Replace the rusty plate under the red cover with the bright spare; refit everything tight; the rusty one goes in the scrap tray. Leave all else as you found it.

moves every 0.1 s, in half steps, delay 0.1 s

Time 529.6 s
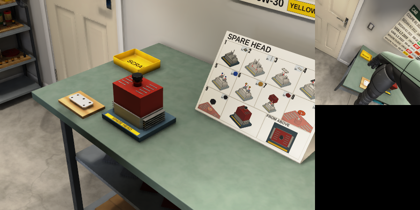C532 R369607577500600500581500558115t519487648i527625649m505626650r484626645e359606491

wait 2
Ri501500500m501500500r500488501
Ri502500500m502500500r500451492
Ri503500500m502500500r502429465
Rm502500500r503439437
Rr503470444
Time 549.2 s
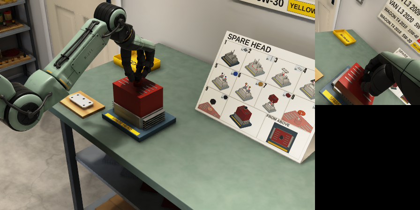C532 R483652538500600499550501587026t520534648i531578649m507579650r486551569e418629453

R502498499502424501500
R502498499502424501500
R504498501501422502500
R504498501501422502500
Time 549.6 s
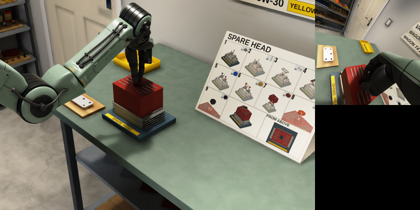C532 R484652537500600500493500600026t521533648i531578649m507579649r486551568e428621455

R502498501501426502500
R502498501501434502500t500518495i498492498m500491497
R502498501501460502500t500506498i499497499m500497499
R501498502500486500500t500499500i500501500m500501500
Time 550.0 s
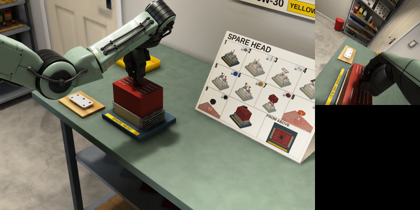C532 R484652537500600500450500586027t522533648i531578650m507579650r486551568e438610460

R501498502
Rt499500500i500501500m500501500
Rt499500500i500501500m500501500
Rt499498500i500503500m500503500
Rt498495500i500505500m500505500r500499503
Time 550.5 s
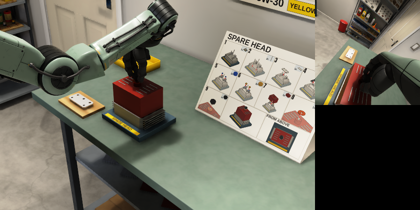C532 R484652538500600500449500586032t522530649i531581650m507581650r486551568e438609461

Rt498495500r500499506
R500500500500502500500t498497500r500499506
R500500500500526500500m501501500r500499507
R499500498500552500500r500499506
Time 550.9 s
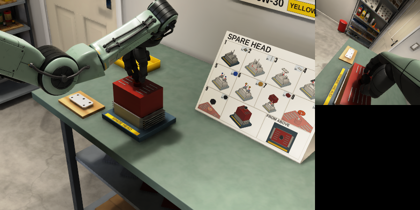C532 R484652538500600500456500590040t519526649i531585650m508585650r486550575e437612459

R498500499500566500500t500501500r500499505
R498500499500574500500
R498500501500578500500
R498500501500578500500i499501500
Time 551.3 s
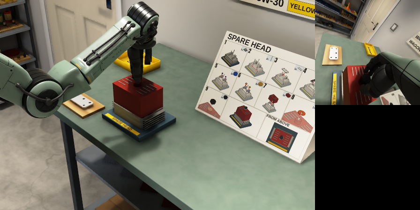C532 R484652537499600500510501599040t519527649i531585650m508586650r486549579e426624454

R498502501499576498500
R499502502499574498500
R501500502499572498500
R500500500499572498500
